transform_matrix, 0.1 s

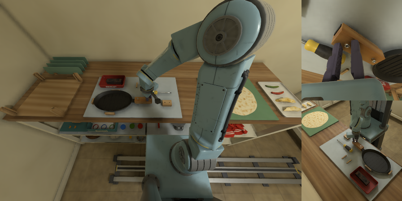R 369 207 72, 0 1 -100, -77 64 0, 17. Camera 11 185 590, 56 0 -83, 1 -100 0
matrix: -0.643 -0.766 0.003 0.369 -0.766 0.643 0.005 0.207 -0.005 0.001 -1.000 0.072; gripper: 0.017

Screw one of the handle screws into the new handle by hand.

matrix: -0.214 -0.977 -0.001 0.368 -0.977 0.214 0.005 0.203 -0.004 0.002 -1.000 0.072
